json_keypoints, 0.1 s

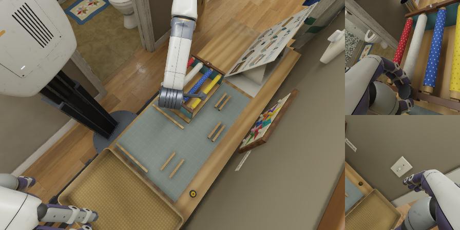R 445 -231 520, 0 0 -100, 100 0 0, 96, tips 15 -12 123, 21 106 124, 4 106 125, -13 107 122, -28 104 102. L 441 183 141, 0 0 -100, 45 -89 0, 24, tips 15 -26 125, 24 -66 125, 6 -66 125, -11 -43 56, -22 -41 51. Base. Camera 593 -128 802, -18 32 -93, 90 44 -2
{"right": {"points": [444.6, -230.5, 639.6, 386.6, -230.5, 519.6, 502.6, -230.5, 519.6], "thumb": [15.0, -12.0, 123.1], "index": [21.1, 105.6, 124.2], "middle": [4.0, 106.3, 125.3], "ring": [-12.5, 106.7, 121.6], "little": [-28.1, 104.4, 102.2]}, "left": {"points": [441.0, 182.9, 260.6, 451.0, 163.0, 140.6, 430.9, 202.7, 140.6], "thumb": [15.3, -26.2, 124.6], "index": [24.4, -65.7, 125.2], "middle": [6.3, -65.7, 124.8], "ring": [-10.6, -42.7, 55.7], "little": [-22.1, -41.5, 50.8]}, "base": [0.0, 0.0, 0.000]}

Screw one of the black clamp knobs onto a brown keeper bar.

{"right": {"points": [445.0, -230.5, 639.5, 387.0, -230.5, 519.6, 503.0, -230.5, 519.5], "thumb": [14.9, -12.0, 123.1]}, "left": {"points": [440.8, 183.1, 259.7, 458.6, 162.8, 139.7, 423.1, 203.5, 139.7], "thumb": [15.2, -19.3, 124.6], "index": [24.4, -72.7, 125.2], "middle": [6.3, -72.8, 124.9], "ring": [-10.7, -42.4, 56.6], "little": [-21.8, -41.0, 51.8]}, "base": [-0.1, -0.1, 0.000]}
